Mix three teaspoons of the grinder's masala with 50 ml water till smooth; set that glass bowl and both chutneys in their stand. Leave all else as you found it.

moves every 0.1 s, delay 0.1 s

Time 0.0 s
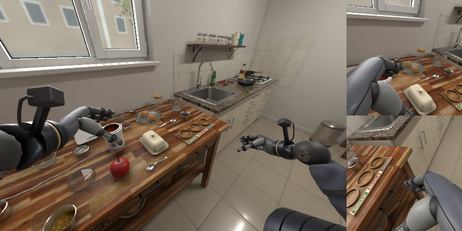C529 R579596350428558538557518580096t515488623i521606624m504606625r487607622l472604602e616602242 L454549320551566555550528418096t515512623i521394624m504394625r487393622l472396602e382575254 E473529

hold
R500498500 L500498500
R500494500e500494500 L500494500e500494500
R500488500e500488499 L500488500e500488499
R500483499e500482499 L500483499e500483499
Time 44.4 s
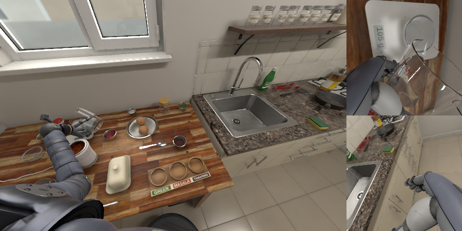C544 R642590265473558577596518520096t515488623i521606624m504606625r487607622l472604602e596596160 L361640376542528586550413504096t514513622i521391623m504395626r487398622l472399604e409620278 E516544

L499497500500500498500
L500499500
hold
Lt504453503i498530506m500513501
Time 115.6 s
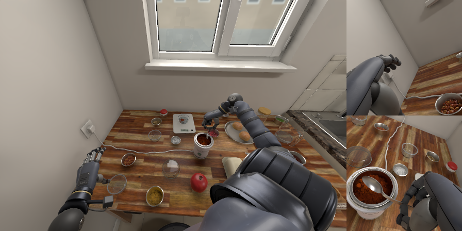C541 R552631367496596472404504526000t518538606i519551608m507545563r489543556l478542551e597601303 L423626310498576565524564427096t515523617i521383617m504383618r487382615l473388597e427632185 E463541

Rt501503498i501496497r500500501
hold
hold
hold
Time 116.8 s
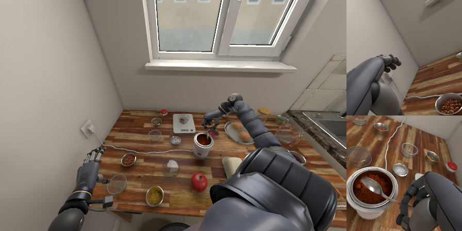C541 R552631367496596472404504526000t518538606i520550607m507545563r490543557l478542551e597601303 L423626310498576565524564427096t515523617i521383617m504383618r487382615l473388597e427632185 E463541

hold
hold
hold
hold
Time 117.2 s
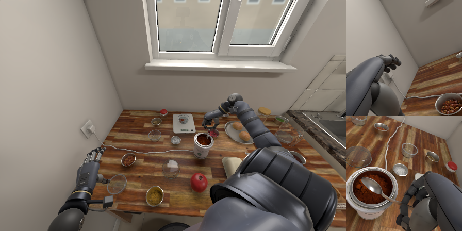C541 R552631367496596472404504526000t518538606i520550607m507545563r490543557l478542551e597601303 L423626310498576565524564427096t515523617i521383617m504383618r487382615l473388597e427632185 E463541

hold
hold
hold
hold
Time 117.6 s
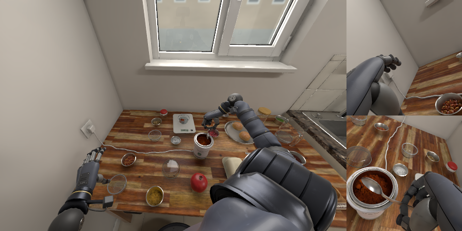C541 R552631367496596472404504526000t518538606i520550607m507545563r490543557l478542551e597601303 L423626310498576565524564427096t515523617i521383617m504383618r487382615l473388597e427632185 E463541

hold
hold
hold
hold
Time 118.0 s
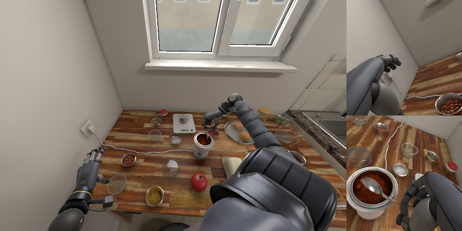C541 R552631367496596472404504526000t518538606i520550607m507545563r490543557l478542551e597601303 L423626310498576565524564427096t515523617i521383617m504383618r487382615l473388597e427632185 E463541

hold
hold
hold
hold
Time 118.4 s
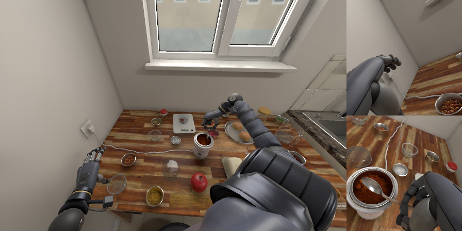C541 R552631367496596472404504526000t518538606i520550607m507545563r490543557l478542551e597601303 L423626310498576565524564427096t515523617i521383617m504383618r487382615l473388597e427632185 E463541

hold
hold
hold
hold
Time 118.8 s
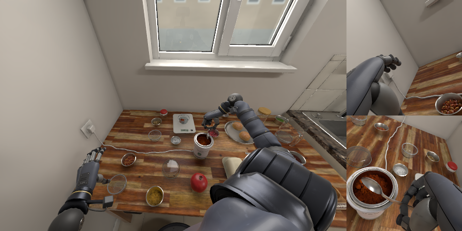C541 R552631367496596472404504526000t518538606i520550607m507545563r490543557l478542551e597601303 L423626310498576565524564427096t515523617i521383617m504383618r487382615l473388597e427632185 E463541

hold
hold
hold
hold
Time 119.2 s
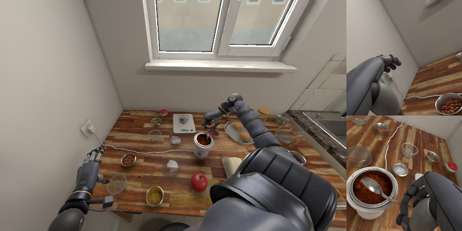C541 R552631367496596472404504526000t518538606i520550607m507545563r490543557l478542551e597601303 L423626310498576565524564427096t515523617i521383617m504383618r487382615l473388597e427632185 E463541

hold
hold
hold
hold
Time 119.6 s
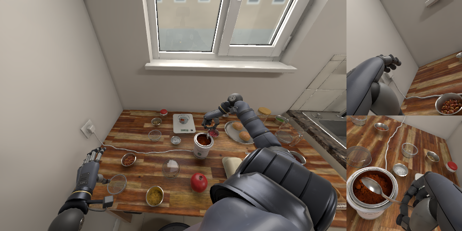C541 R552631367496596472404504526000t518538606i520550607m507545563r490543557l478542551e597601303 L423626310498576565524564427096t515523617i521383617m504383618r487382615l473388597e427632185 E463541

hold
hold
hold
hold
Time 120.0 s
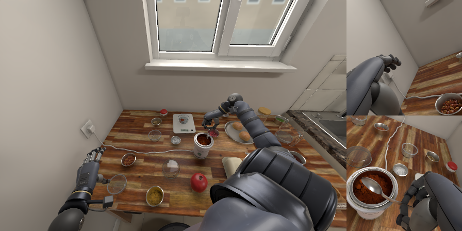C541 R552631367496596472404504526000t518538606i520550607m507545563r490543557l478542551e597601303 L423626310498576565524564427096t515523617i521383617m504383618r487382615l473388597e427632185 E463541

hold
hold
hold
hold
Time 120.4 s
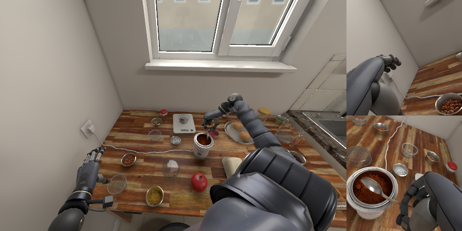C541 R552631367496596472404504526000t518538606i520550607m507545563r490543557l478542551e597601303 L423626310498576565524564427096t515523617i521383617m504383618r487382615l473388597e427632185 E463541

hold
hold
hold
hold
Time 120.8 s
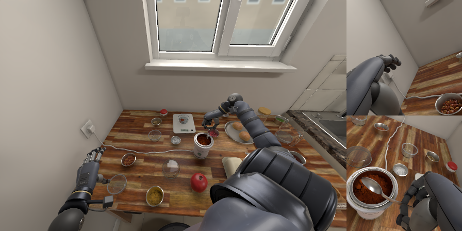C541 R552631367496596472404504526000t518538606i520550607m507545563r490543557l478542551e597601303 L423626310498576565524564427096t515523617i521383617m504383618r487382615l473388597e427632185 E463541

hold
hold
hold
hold
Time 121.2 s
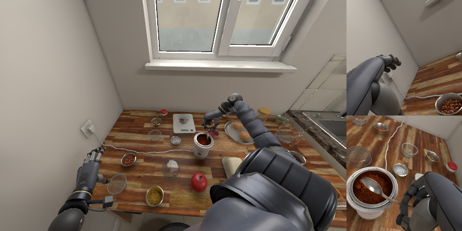C541 R552631367496596472404504526000t518538606i520550607m507545563r490543557l478542551e597601303 L423626310498576565524564427096t515523617i521383617m504383618r487382615l473388597e427632185 E463541

hold
hold
hold
hold
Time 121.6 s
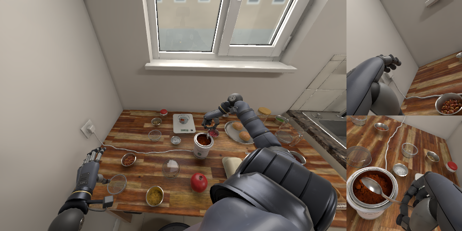C541 R552631367496596472404504526000t518538606i520550607m507545563r490543557l478542551e597601303 L423626310498576565524564427096t515523617i521383617m504383618r487382615l473388597e427632185 E463541

hold
hold
hold
hold
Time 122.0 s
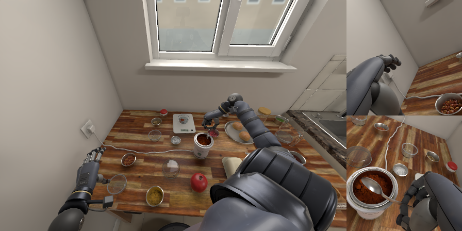C541 R552631367496596472404504526000t518538606i520550607m507545563r490543557l478542551e597601303 L423626310498576565524564427096t515523617i521383617m504383618r487382615l473388597e427632185 E463541

hold
hold
hold
hold
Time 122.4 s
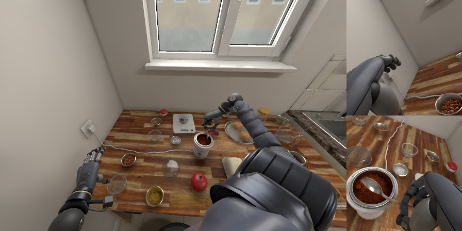C541 R552631367496596472404504526000t518538606i520550607m507545563r490543557l478542551e597601303 L423626310498576565524564427096t515523617i521383617m504383618r487382615l473388597e427632185 E463541

hold
hold
hold
hold
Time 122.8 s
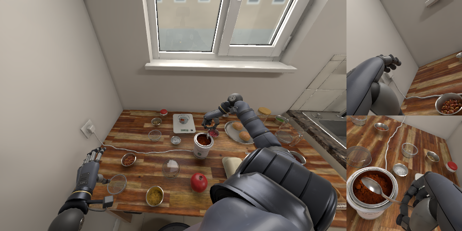C541 R552631367496596472404504526000t518538606i520550607m507545563r490543557l478542551e597601303 L423626310498576565524564427096t515523617i521383617m504383618r487382615l473388597e427632185 E463541

hold
hold
hold
hold
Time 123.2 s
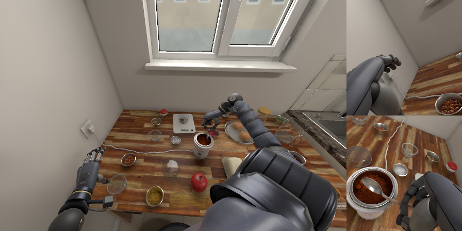C541 R552631367496596472404504526000t518538606i520550607m507545563r490543557l478542551e597601303 L423626310498576565524564427096t515523617i521383617m504383618r487382615l473388597e427632185 E463541

hold
hold
hold
hold
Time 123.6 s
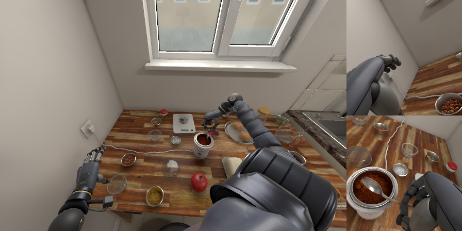C541 R552631367496596472404504526000t518538606i520550607m507545563r490543557l478542551e597601303 L423626310498576565524564427096t515523617i521383617m504383618r487382615l473388597e427632185 E463541

hold
hold
hold
hold
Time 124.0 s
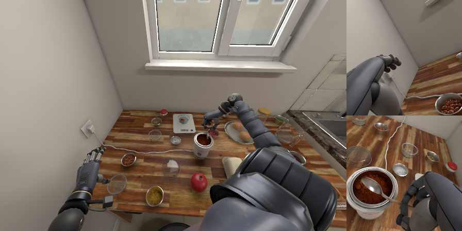C541 R552631367496596472404504526000t518538606i520550607m507545563r490543557l478542551e597601303 L423626310498576565524564427096t515523617i521383617m504383618r487382615l473388597e427632185 E463541

hold
hold
hold
hold
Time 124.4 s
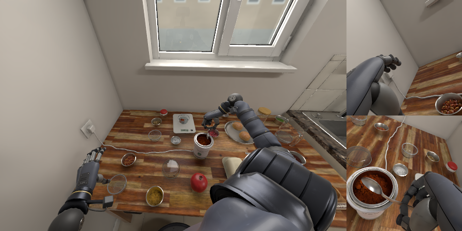C541 R552631367496596472404504526000t518538606i520550607m507545563r490543557l478542551e597601303 L423626310498576565524564427096t515523617i521383617m504383618r487382615l473388597e427632185 E463541

hold
hold
hold
hold
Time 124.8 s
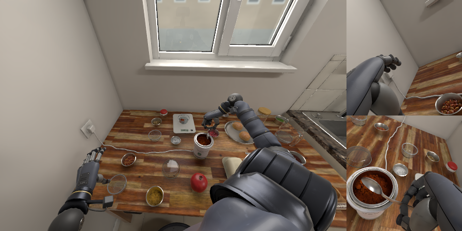C541 R552631367496596472404504526000t518538606i520550607m507545563r490543557l478542551e597601303 L423626310498576565524564427096t515523617i521383617m504383618r487382615l473388597e427632185 E463541

hold
hold
hold
hold
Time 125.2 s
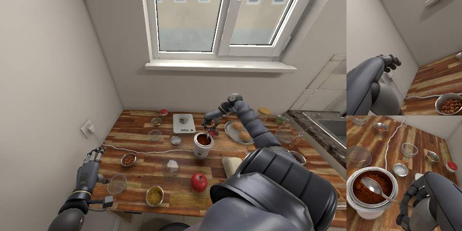C541 R552631367496596472404504526000t518538606i520550607m507545563r490543557l478542551e597601303 L423626310498576565524564427096t515523617i521383617m504383618r487382615l473388597e427632185 E463541

hold
hold
hold
hold
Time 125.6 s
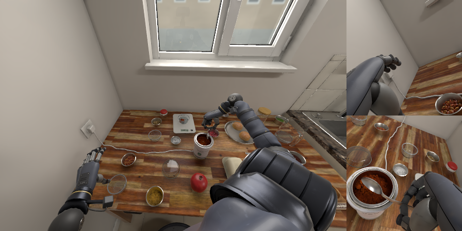C541 R552631367496596472404504526000t518538606i520550607m507545563r490543557l478542551e597601303 L423626310498576565524564427096t515523617i521383617m504383618r487382615l473388597e427632185 E463541

hold
hold
hold
hold
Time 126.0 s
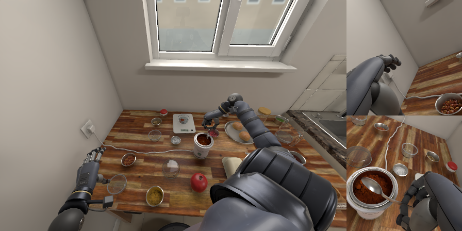C541 R552631367496596472404504526000t518538606i520550607m507545563r490543557l478542551e597601303 L423626310498576565524564427096t515523617i521383617m504383618r487382615l473388597e427632185 E463541

hold
hold
R500498500
R500490500
